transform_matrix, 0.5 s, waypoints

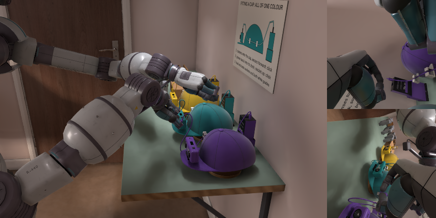R 814 -179 141, 69 3 -73, -1 100 3, 0, tips 24 44 133, 27 69 137, 9 56 78. L 951 -114 203, 78 3 -62, -36 83 -42, 0, tips 23 -50 133, 28 -66 135, 8 -55 85. Base. Camera 669 -1065 573, 9 92 -39, 100 -9 0
right matrix: -0.726 -0.011 0.687 0.814 0.011 1.000 0.028 -0.179 -0.687 0.028 -0.726 0.141; gripper: 0.000; thumb: 0.024 0.044 0.133; index: 0.027 0.069 0.137; middle: 0.009 0.056 0.078
left matrix: -0.504 -0.361 0.785 0.951 -0.556 0.831 0.025 -0.114 -0.661 -0.424 -0.619 0.203; gripper: 0.000; thumb: 0.023 -0.050 0.133; index: 0.028 -0.066 0.135; middle: 0.008 -0.055 0.085
base: 0.000 0.000 0.000

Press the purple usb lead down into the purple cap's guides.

right matrix: -0.519 -0.027 0.854 0.843 0.021 0.999 0.044 -0.202 -0.854 0.041 -0.518 0.136; thumb: 0.027 0.055 0.128; index: 0.029 0.058 0.131
left matrix: -0.255 -0.312 0.915 0.925 -0.674 0.736 0.063 -0.127 -0.694 -0.600 -0.398 0.185; thumb: 0.024 -0.051 0.132; index: 0.028 -0.065 0.135; middle: 0.008 -0.055 0.084
